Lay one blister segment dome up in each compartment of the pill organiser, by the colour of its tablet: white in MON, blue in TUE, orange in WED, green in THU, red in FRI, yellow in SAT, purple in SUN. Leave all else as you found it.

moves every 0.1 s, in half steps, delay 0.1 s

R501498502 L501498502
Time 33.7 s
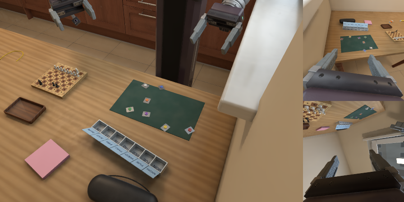C547 R443581412550507414586491550094e411509460 L543591391447550432425509566094e590496422

L494500502498504494500
L488504501496510486500
L480506501494516479500
L474508503492524469500
L468510502490532463500
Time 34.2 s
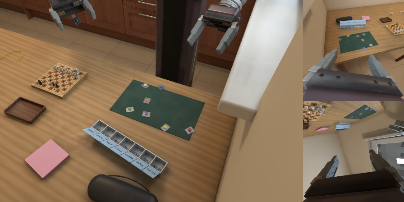C547 R443581412550507414586491550094e411509460 L538593391447558438440527575094e584494418

L465510501489536459500
L465510499487538458500
L464510497485540459500
L466510497485540459500
L468510496485540460500
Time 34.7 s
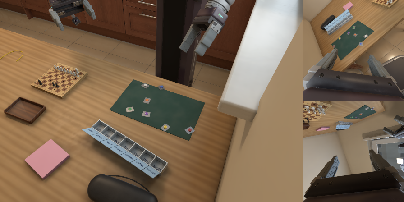C547 R443581412550507414586491550094e411509460 L528596390451569447482551584094e563488410

L469510494486542462500e430484488
L471508493486544462500e434484493
L471508493484544463500e436486501
L471510493484544465500e441490495
L471510493484546465500e446494492
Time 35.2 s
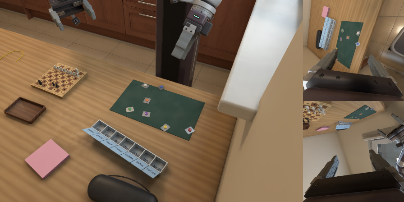C547 R443581412550507414586491550094e411509460 L520599387458579456536559572094e545485408

L473510491485546467500
L473510491485546469500
L473512493485548469460
L473512493485548469460
L473512493483548469460
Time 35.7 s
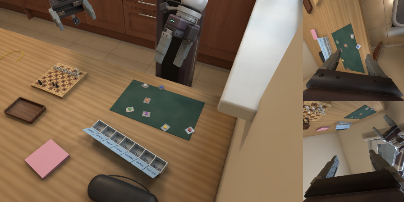C547 R443581412550507414586491550094e411509460 L511603384465586462579549537054e532484409

L473514493484550471478
L473516493486550473500e466510497
L474516495486550473500e467512492
L472518495486552473500
L474520497487552475500
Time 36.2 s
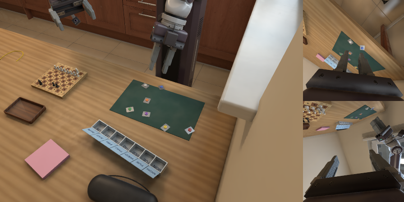C547 R443581412550507414586491550094e411509460 L503608382472589465596526488032e523488410

L475520498487552476500
L475520498488550478500
L477520500489546480500
L484516500491538484500
L488512501493528489500
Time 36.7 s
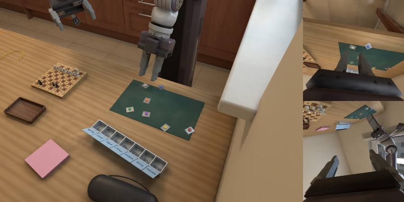C547 R443581412550507414586491550094e411508460 L496614382475591467584503446032e517493410

L492506502497516495500
L499502502
hold
L502498499500500500500
hold
L501498502
hold
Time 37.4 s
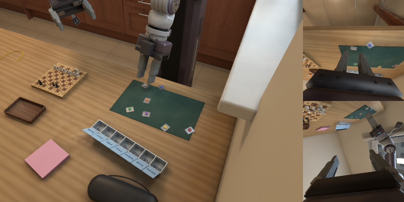C547 R443581412550507414586491550094e411509460 L495615382475592468580500440032e516494410

L500502500
L497512495
L492520492498500501500
L493520496
L498516499
L500508500
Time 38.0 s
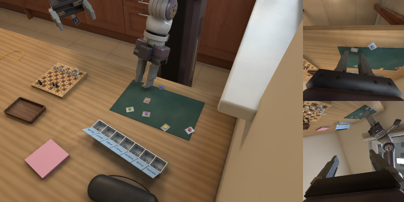C547 R443581412550507414586491550094e411508460 L494619380475591467580500440032e514499408

L500504500
hold
hold
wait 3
L503496503
hold
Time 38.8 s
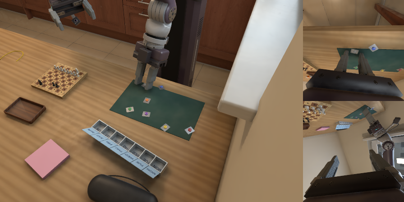C547 R443581412550507414586491550094e411509460 L494620380475591467580500440032e514499408

hold
hold
hold
L500500500
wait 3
L502498499500502500477
